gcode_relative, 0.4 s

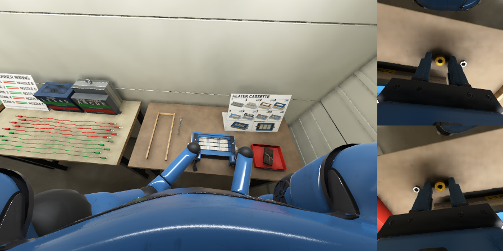R 311 -329 12, 0 0 -100, 16 99 0, 37. L 356 -52 15, 0 0 -100, 16 99 0, 37. Base. Camera 100 -5 893, 53 -4 -85, -7 -100 0

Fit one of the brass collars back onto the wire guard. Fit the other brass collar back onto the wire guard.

T1 G91 G1 X-0.5 Y0.8 Z0.3 A0.0 B0.0 C0.0 S9.7
T2 G91 G1 X0.2 Y-0.4 Z-0.8 A0.0 B0.0 C0.0 S9.7
